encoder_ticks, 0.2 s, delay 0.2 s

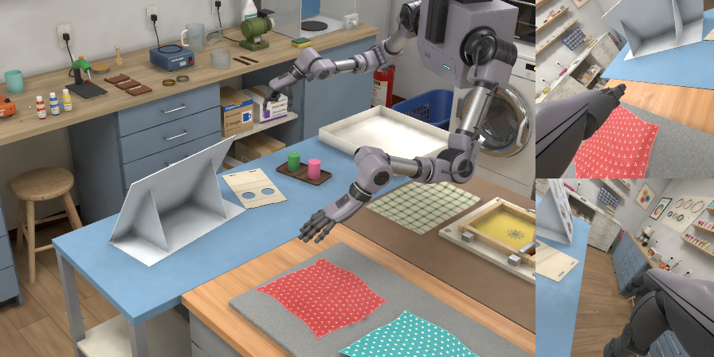R joints -11 47 114 25 -55 33, 475 -456 162, 15 1 -99, 98 -16 15, 56, tips 15 -2 124, 25 94 126, 5 44 74, -11 40 66, -27 38 59. L joints 24 18 86 24 -77 -10, 589 381 131, -6 1 -100, -99 16 6, 30, tips 56 -104 74, 30 -144 97, 5 -153 102, -20 -145 97, -44 -119 89. Torso joints 661. Base. Camera 1295 1854 1212, -28 -83 -49, -95 32 0
1922,2578,3350,2329,1424,2425,56,15,-2,124,25,94,126,5,44,74,-11,40,66,-27,38,59,2320,2258,3030,2317,1169,1933,30,56,-104,74,30,-144,97,5,-153,102,-20,-145,97,-44,-119,89,661,0,0,2048

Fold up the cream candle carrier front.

2149,2302,3110,2167,1435,2353,31,15,16,108,23,77,110,5,44,74,-11,40,66,-27,38,60,2336,2160,2982,2307,1125,1755,30,56,-104,74,30,-143,97,5,-154,102,-21,-145,97,-44,-121,86,661,0,0,2048
